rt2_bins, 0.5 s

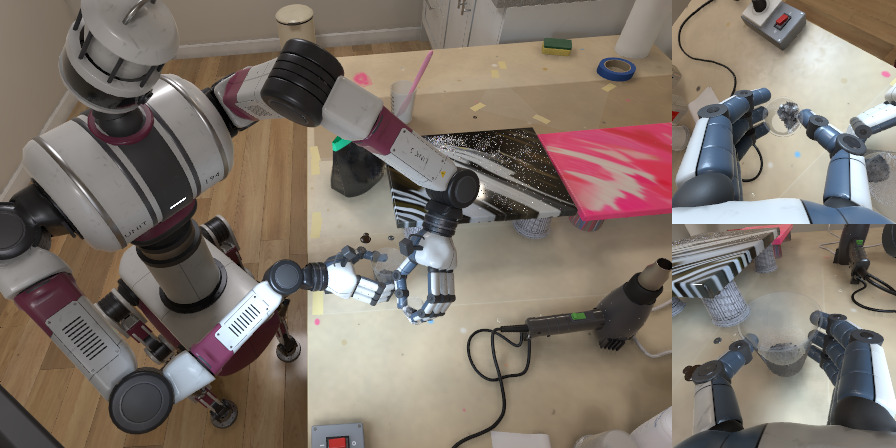R 538 253 59, 51 80 -31, 84 -54 0, 58, tips 0 -40 145, 23 37 147, 0 36 147, -23 35 147. L 655 182 137, 20 -66 -72, -94 7 -32, 35, tips 0 26 144, 23 -23 146, 0 -26 147, -23 -24 146. Camera 855 -186 861, -47 45 -76, 74 67 -6

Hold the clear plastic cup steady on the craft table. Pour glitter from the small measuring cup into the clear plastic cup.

0 84 133 122 128 128 129 167 128 128 128 128 128 128 128 128 128 128 128 128 92 85 75 111 182 151 215 128 128 128 128 128 128 128 128 128 128 128 128
